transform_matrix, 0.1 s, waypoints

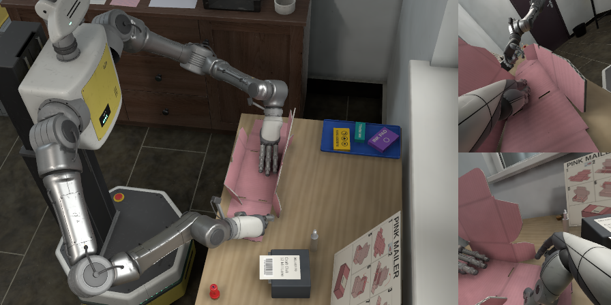R 604 -156 780, -2 74 -67, 100 1 -2, 42, tips 12 11 130, 16 91 132, 6 47 80, -11 44 72. L 596 143 714, 3 -13 -99, -5 99 -13, 37, tips 31 -107 97, 29 -155 105, 5 -166 109, -19 -157 105. Base. Camera 806 -1147 2259, -17 63 -76, 98 19 -6
right matrix: 0.005 1.000 -0.023 0.604 0.672 0.014 0.741 -0.156 0.741 -0.019 -0.671 0.780; gripper: 0.042; thumb: 0.012 0.011 0.130; index: 0.016 0.091 0.132; middle: 0.006 0.047 0.080; ring: -0.011 0.044 0.072
left matrix: -0.998 -0.051 0.025 0.596 -0.054 0.991 -0.126 0.143 -0.019 -0.127 -0.992 0.714; gripper: 0.037; thumb: 0.031 -0.107 0.097; index: 0.029 -0.155 0.105; middle: 0.005 -0.166 0.109; ring: -0.019 -0.157 0.105
base: 0.000 0.000 0.000

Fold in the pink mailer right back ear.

right matrix: -0.064 0.993 -0.101 0.647 0.668 0.118 0.735 -0.161 0.742 -0.020 -0.671 0.778; ring: -0.011 0.044 0.071
left matrix: -0.998 -0.059 0.013 0.594 -0.060 0.996 -0.063 0.148 -0.009 -0.064 -0.998 0.703; gripper: 0.021; thumb: 0.030 -0.105 0.101; index: 0.029 -0.156 0.104; middle: 0.005 -0.140 0.131
base: 0.000 0.000 -0.001
